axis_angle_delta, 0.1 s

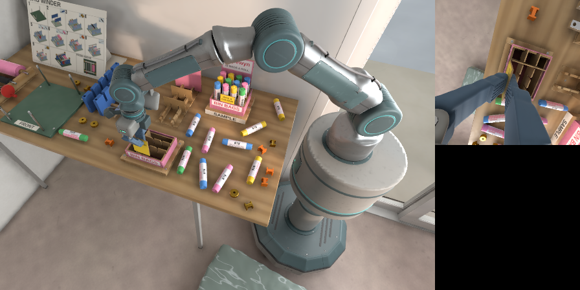R 697 269 134, 9 0 -100, 0 -100 0, 2. Base. Camera 293 681 827, 18 -56 -80, -94 -34 2

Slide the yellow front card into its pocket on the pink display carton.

position: -0.1 0.0 -0.4; gripper: 0.0
